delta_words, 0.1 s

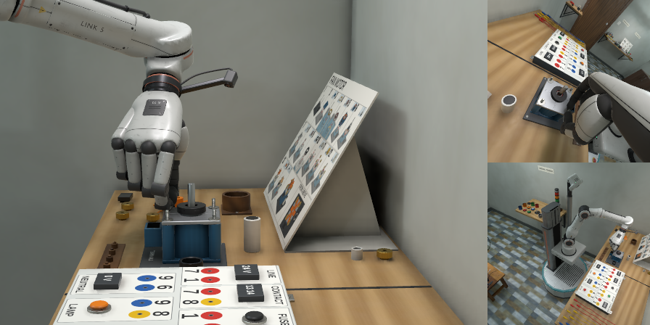R -126 313 1224, 1 100 0, -13 0 -99, 0, tips 24 51 155, 26 81 157, 9 64 92, -14 60 82, -30 58 74. Base. Camera 390, 0 19 98, 100 0 0

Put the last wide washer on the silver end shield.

R up 1 tipaway 0 open 3t500497500i500502500m500500500r500500499l500500499 B500500500
